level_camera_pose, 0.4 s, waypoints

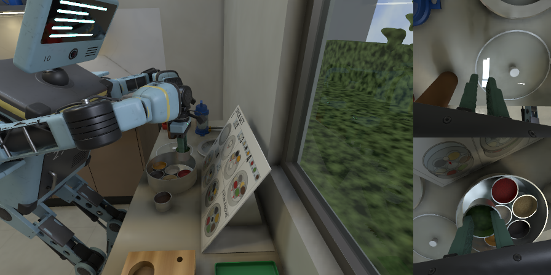R -100 400 691, -1 100 -1, -17 -1 -99, 28. L -156 425 948, 0 100 0, -19 0 -98, 15. Base. Camera 522, -1 46 89, 100 2 0
R475600423499600499483499401028 L461606487500600500481500402015 B500500500

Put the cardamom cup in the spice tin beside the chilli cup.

R476600424500600500483500401030
